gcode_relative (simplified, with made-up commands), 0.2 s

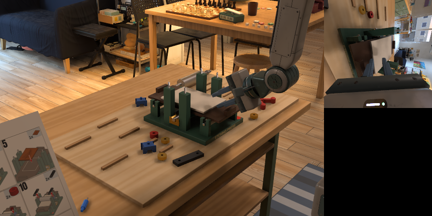R 561 -2 118, 85 -1 -53, 53 0 85, 24. Base. Camera -71 936 615, 61 -67 -42, -74 -67 -2

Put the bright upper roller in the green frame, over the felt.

G91 G1 X0.0 Y0.1 Z17.0
